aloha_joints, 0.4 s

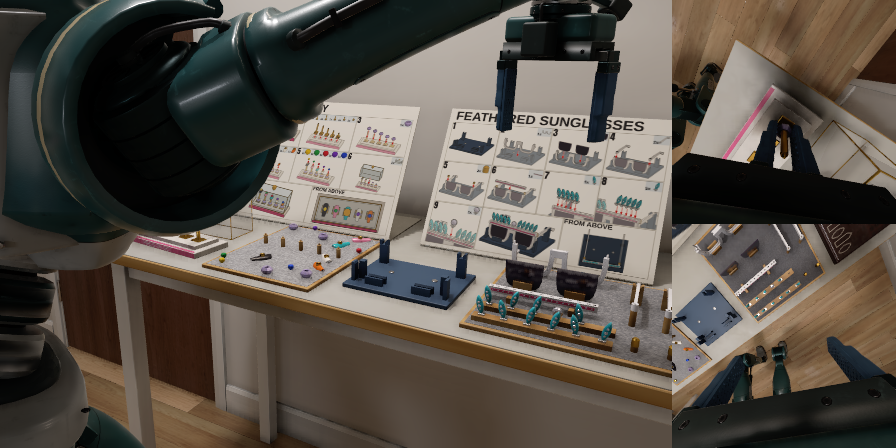R joints 125 44 -110 86 -66 97 -141, 489 -257 297, 0 0 -100, 0 -100 0, 110. L joints 87 105 -102 111 -95 76 -42, 281 517 43, 0 0 -100, 75 66 0, 19. Torso joints 333. Base. Camera -120 -647 376, 58 76 -28, 79 -61 1
[1.521, 1.827, -1.786, 1.944, -1.655, 1.321, -0.726, 0.17, 2.186, 0.764, -1.920, 1.496, -1.147, 1.697, -2.460, 1.00, 0.333, 0.000, 0.000, 0.000]

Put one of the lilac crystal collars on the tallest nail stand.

[1.509, 1.820, -1.801, 1.938, -1.663, 1.292, -0.723, 0.09, 2.185, 0.764, -1.920, 1.496, -1.147, 1.697, -2.460, 1.00, 0.333, 0.000, 0.000, 0.000]
